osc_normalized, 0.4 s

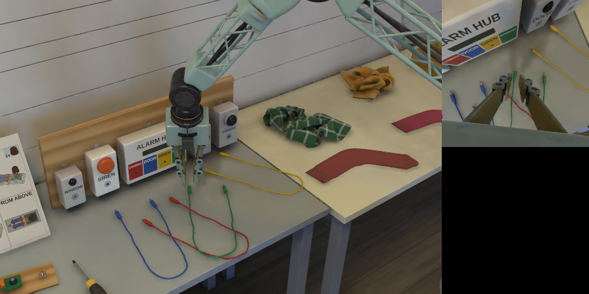R 495 -765 78, -12 -17 -98, -83 56 0, 23. Camera 1257 413 1127, -50 -66 -56, -80 59 1

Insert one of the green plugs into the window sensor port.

[0.002, -0.004, -0.271, 0.000, 0.000, 0.000, 0.74]
